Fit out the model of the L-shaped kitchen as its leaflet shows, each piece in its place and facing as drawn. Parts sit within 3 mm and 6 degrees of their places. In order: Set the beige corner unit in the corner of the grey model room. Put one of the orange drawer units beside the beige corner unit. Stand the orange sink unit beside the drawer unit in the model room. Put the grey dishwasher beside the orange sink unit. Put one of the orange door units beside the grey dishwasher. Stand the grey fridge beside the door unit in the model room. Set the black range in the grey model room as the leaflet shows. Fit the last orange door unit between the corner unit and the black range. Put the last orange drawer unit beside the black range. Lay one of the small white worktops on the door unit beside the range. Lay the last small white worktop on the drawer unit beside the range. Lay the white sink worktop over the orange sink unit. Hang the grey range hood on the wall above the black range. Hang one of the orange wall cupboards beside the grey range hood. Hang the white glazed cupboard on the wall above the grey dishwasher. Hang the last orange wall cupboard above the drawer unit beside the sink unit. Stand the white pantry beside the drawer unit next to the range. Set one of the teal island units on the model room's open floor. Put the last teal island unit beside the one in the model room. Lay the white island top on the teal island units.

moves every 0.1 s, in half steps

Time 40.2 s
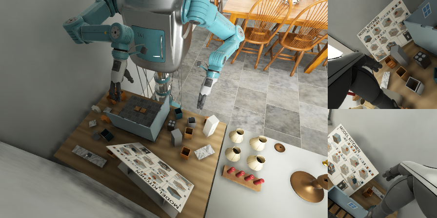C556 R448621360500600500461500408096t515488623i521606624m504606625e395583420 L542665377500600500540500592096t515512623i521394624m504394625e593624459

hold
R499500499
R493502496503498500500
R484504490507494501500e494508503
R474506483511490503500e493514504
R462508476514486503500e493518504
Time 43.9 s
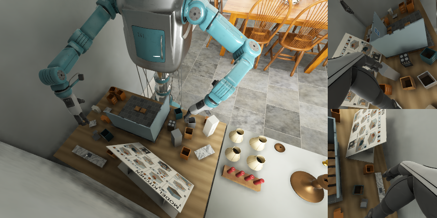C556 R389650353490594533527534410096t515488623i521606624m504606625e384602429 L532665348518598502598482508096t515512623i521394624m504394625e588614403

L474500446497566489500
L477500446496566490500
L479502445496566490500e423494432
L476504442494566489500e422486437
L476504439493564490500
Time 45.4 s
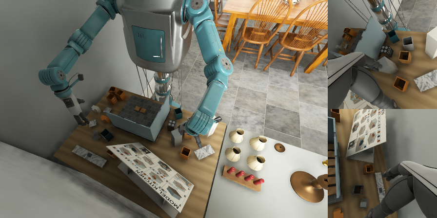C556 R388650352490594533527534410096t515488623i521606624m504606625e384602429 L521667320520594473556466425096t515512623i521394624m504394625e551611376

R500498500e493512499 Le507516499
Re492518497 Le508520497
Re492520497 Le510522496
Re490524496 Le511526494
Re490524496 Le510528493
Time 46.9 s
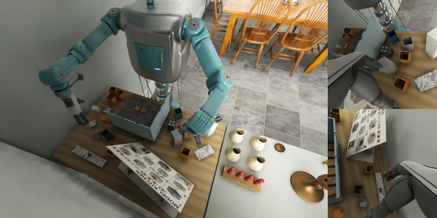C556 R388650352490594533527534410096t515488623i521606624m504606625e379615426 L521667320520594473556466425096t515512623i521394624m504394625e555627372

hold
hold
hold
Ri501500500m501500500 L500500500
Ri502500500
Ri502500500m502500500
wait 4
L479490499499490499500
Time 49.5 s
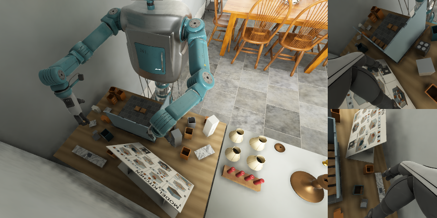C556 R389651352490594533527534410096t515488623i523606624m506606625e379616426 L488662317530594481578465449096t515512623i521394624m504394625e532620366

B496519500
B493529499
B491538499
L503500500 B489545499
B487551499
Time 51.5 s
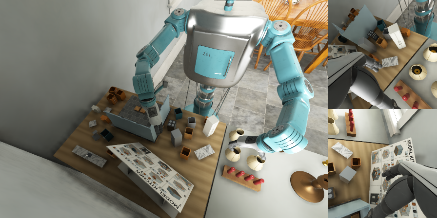C556 R480650337490594533526534410096t515488623i523606624m506606625e471616411 L578662301529594481578465448096t515512623i521394624m504394625e623620349

hold
hold
hold
hold
hold
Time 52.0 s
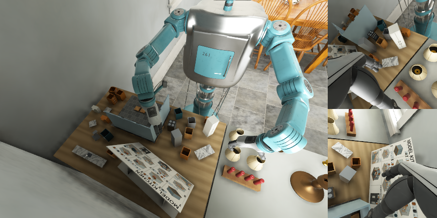C556 R480650337490594533526534410096t515488623i523606624m506606625e471616411 L578662301529594481578465448096t515512623i521394624m504394625e623620349

R514510506t500503501i501494501m500497500
R531524511t500508501i501488501m500491500
R548550520t500511501i500486501m500488500
R562572525t500512500i500488500m500488500
R568584528497494500500t500511500i500489500m500488500
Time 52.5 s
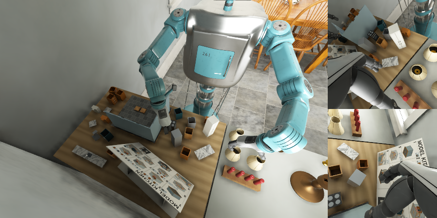C556 R491663342490594532527534410075t515501624i524589626m506593625e471624413 L578662301529594481578465448096t515512623i521394624m504394625e623620349

R568584528493484496500t500512500i500489500m500488500
R561574527486466492500t500514500i500489500m500488500
R551564525480452489500t500512500i500488500m500488500
R542556523477446486500t500511500i500488500m500488500
R540552520477444483500t500510500i500494500m500488500
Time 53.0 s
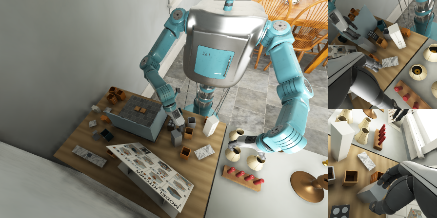C556 R506681347490599513561516423039t515518624i524571626m506574625e470640423 L578662301529594481578465448096t515512623i521394624m504394625e623620349

R538550518479444479500t500509500i500494500m500495500
R537552520480444477500t500503500m500495500
R535554518484444476500t500503500m500497500
R537556517487446476500t500503499i500497499m500498499
R535562515490452479500t501512497i499494498m500494498
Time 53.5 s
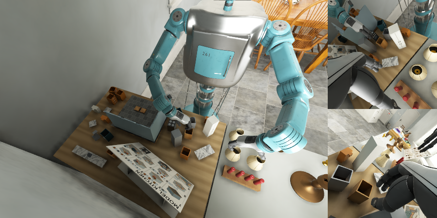C556 R517695352509600497592490461025t515526624i524565625m506567625e473649429 L578662301529594481578465448096t515512623i521394624m504394625e623620349

R528562514493464484500t500501500i500499500m500499500
R517540508496480490500t500506499i500497500m500497500
R506514503497492497500t499496501i500503501m500502501
hold
hold
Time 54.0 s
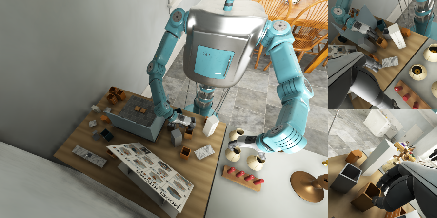C556 R520702353515599495595484474022t515528624i523565625m506566625e477652427 L578662301529594481578465448096t515512623i521394624m504394625e623620349

Rt500498501
hold
R499500499
hold
R499500499
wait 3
R503526500t500506500i500495500m500495500
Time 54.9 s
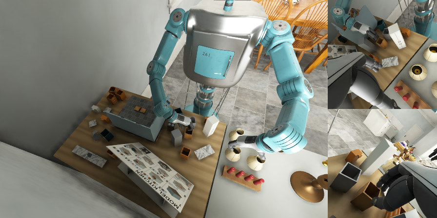C556 R520703353515599495595484474024t515527625i523566625m506566625e477652427 L578662301529594481578465448096t515512623i521394624m504394625e623620349

R504550499501500499500
R504552499t500506500i500495500m500495500
R501538499t500505500i500495500m500495500
R500520500t500505500i500495500m500495500
Rt500505500i500495500m500495500
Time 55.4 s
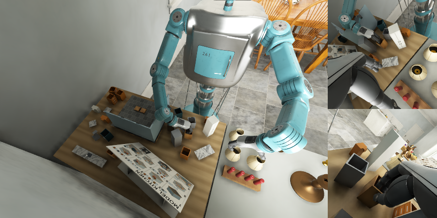C556 R520713353516599496595484474007t515536625i523557626m506558625e482654426 L578662301529594481578465448096t515512623i521394624m504394625e623620349

R500500500t500505500i500494500m500495500
Rt500505500i500494500m500495500
Rt500505500m500495500
Rt500505498i500498499m500499499
Rt501510496i499496498m500497498
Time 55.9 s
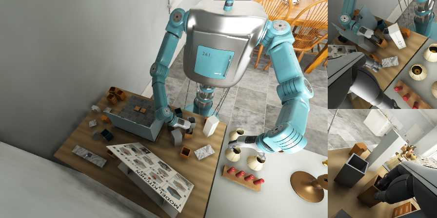C556 R520713353516599496595484474000t515539625i524553626m506554626e482654426 L578662301529594481578465448096t515512623i521394624m504394625e623620349

Rt502515494i498494497m500495496
Rt501513495
R500500500t501514495i498492497m499493497
hold
hold
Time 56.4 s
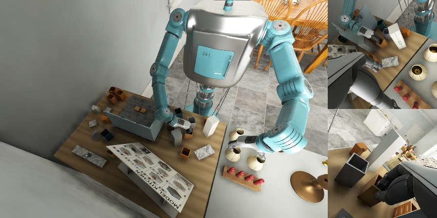C556 R520713353516599496595484474000t515540624i524553626m506554625e482654426 L578662301529594481578465448096t515512623i521394624m504394625e623620349

R500470500500506500500
R500436500500514500500
R499406501500530500500e445488533
R500386503500546500500e439484538
R501374501501558499500e446484537
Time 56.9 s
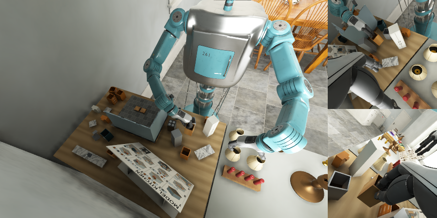C556 R520691353513599492585485450000t515540624i524553626m506554625e472652432 L578662301529594481578465448096t515512623i521394624m504394625e623620349

R503372503501566499500e460484526
R504374501501568499500
R503378500501570499500
R497382503501570499500
R487388507500570497500
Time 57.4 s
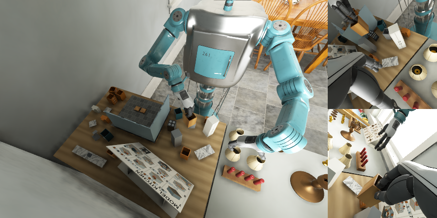C556 R519658353506599486539485409000t515540624i524553626m506554625e466647433 L578662301529594481578465448096t515512623i521394624m504394625e623620349

R459402516500570497500
R429424526501570499500
R403454536501568499500
R386482541501566499500
R377496544503562500500
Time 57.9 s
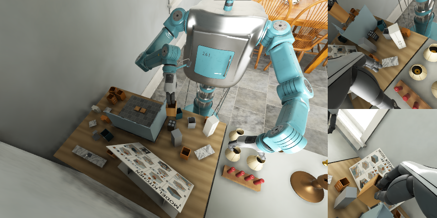C556 R496644361499599484478484404000t515540624i524553626m506554625e461642435 L578662301529594481578465448096t515512623i521394624m504394625e623620349

R377504544503556500500
R378520540501536501500
R386542533501514501500
R408576516
R436606496
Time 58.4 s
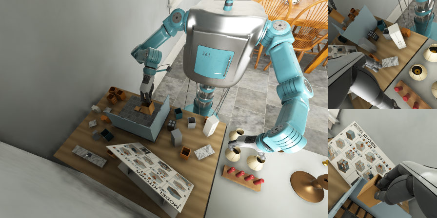C556 R468656369495599486458485411000t515540624i524553626m506554625e452642456 L578662301529594481578465448096t515512623i521394624m504394625e623620349

R465622482
R480628475
R489630472
R490628473
R494618477e528532500
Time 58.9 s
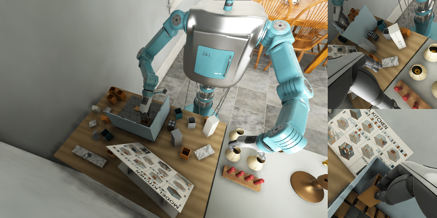C556 R462689363495599486458486410000t515540624i524553626m506554625e458652463 L578662301529594481578465448096t515512623i521394624m504394625e623620349

R496598482
R499558490
R501522496
hold
hold
